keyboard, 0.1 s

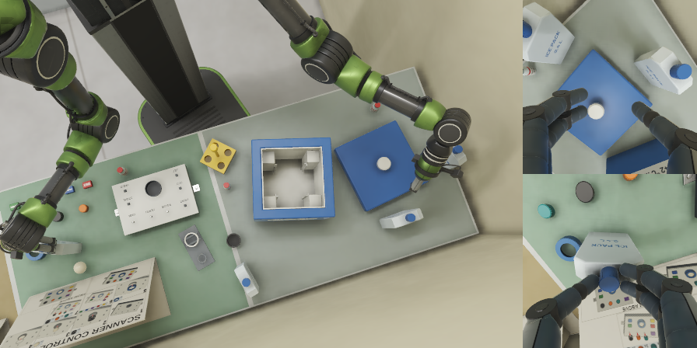R -629 1187 -41, 1 98 -18, 100 0 3, 23, tips 0 -21 146, 12 20 146, -12 19 147. L 462 1136 169, 16 98 -8, -46 0 -89, 51, tips 0 35 145, 12 -34 146, -12 -34 146. Base. Camera 1350, 1 99 15, 100 -1 0

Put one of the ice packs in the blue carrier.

R> x7 thumb 0 -3 0 index 0 -1 0 middle 0 -2 0
